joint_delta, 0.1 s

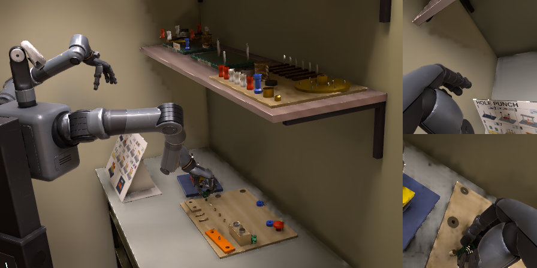R joints 67 80 -112 109 32 -58 130, 534 -409 878, 1 0 -100, 60 -80 0, 12, tips 17 31 123, 24 58 125, 6 60 125, -13 41 61. L joints 82 58 -44 117 70 -102 69, 556 86 1315, 0 0 -100, -100 0 0, 96, tips 17 13 122, 29 -106 123, 6 -107 125, -18 -107 121. Torso joints 742. Base. Camera -1045 -1360 1779, 81 49 -33, 49 -87 -7

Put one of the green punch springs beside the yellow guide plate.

R533526514528512515419488t501508498i500496498m500496499r500500497 B500500500
